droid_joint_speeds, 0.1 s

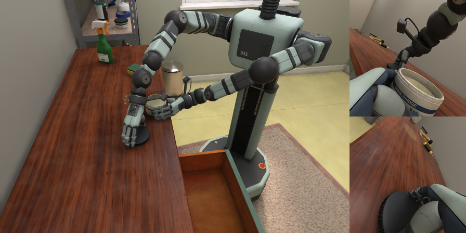R joints 110 11 32 54 17 -21 -41, 714 -150 975, 3 1 -100, 94 35 3, 81, tips 13 -14 102, 18 91 103, 3 91 105, -10 87 102. L joints 93 -14 46 82 -8 73 26, 554 -202 985, 52 -84 -13, -85 -51 -12, 77, tips 13 3 105, 18 -89 104, 4 -85 105, -10 -92 100. Torso joints 747. Camera 1081 308 1550, -60 -47 -65, -62 79 0

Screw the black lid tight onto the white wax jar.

[0.28, 0.10, 0.00, 0.30, 0.07, 0.01, 0.03, 0.08, 0.000, 0.000, 0.000, 0.000, -0.011, 0.006, 0.000, -0.015, 0.005, 0.000, -0.009, 0.004, 0.00, 0.00, 0.00, 0.01, 0.00, 0.01, 0.00, 0.23, 0.000, 0.000, 0.000, 0.000, 0.000, 0.000, 0.000, 0.000, 0.000, 0.000, 0.000, 0.000, 0.000]
